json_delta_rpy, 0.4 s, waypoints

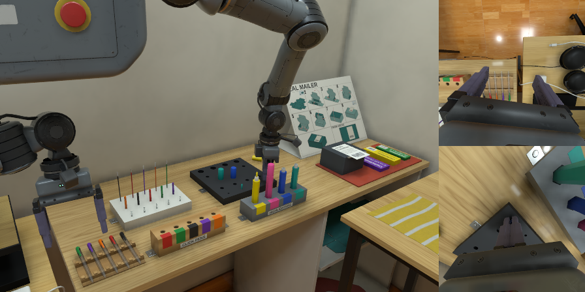R 249 -621 42, 0 0 -100, -93 36 0, 4. L -11 -13 170, -24 -6 -97, 4 100 -7, 94. Base. Camera -661 -22 624, 83 -38 -40, -41 -91 2

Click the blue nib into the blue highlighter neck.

{"right": {"position": {"x": -1.5, "y": -0.2, "z": 31.0}, "grip": 0.00}, "base": {"forward": -0.1, "left": 0.0, "turn_left": 0.0}}
